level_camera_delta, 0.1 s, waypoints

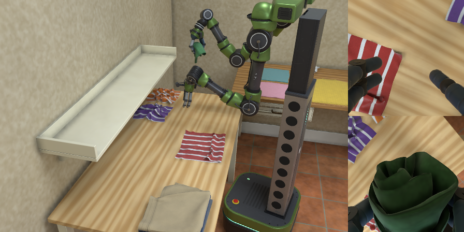R 133 759 2107, 0 100 0, 85 0 53, 25, tips 0 -20 146, 12 20 147, -12 23 147. L 46 958 1777, -21 98 4, -8 -6 99, 60, tips 0 39 145, 12 -38 146, -12 -38 146. Base. Camera 1182, -1 51 86, 100 2 0

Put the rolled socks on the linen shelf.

R501500501500500500499t500501500i500499499m500500499 L500500500500500500501t500501500i500500500m500500500 B505492518
